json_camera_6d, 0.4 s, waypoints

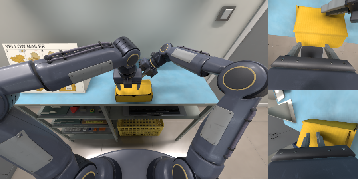R 10 -75 630, -71 48 52, 71 44 55, 22. L -27 -10 512, -1 46 89, 100 -2 2, 80. Base. Head 0 49. Camera 535, 0 -66 -75
{"right": {"position": [0.010, -0.075, 0.630], "rotation": [-0.035, -0.757, 0.652, 0.708, 0.442, 0.551], "gripper": 0.022}, "left": {"position": [-0.027, -0.010, 0.512], "rotation": [-0.022, -0.889, 0.457, 1.000, -0.016, 0.017], "gripper": 0.080}, "base": [0.000, 0.000, 0.000], "head": [-0.002, 0.849]}

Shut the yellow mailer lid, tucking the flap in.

{"right": {"position": [0.011, -0.075, 0.631], "rotation": [-0.036, -0.761, 0.648, 0.710, 0.436, 0.552], "gripper": 0.022}, "left": {"position": [-0.026, 0.035, 0.527], "rotation": [-0.024, -0.791, 0.612, 1.000, -0.019, 0.015], "gripper": 0.080}, "base": [0.000, 0.000, 0.000], "head": [-0.016, 0.851]}
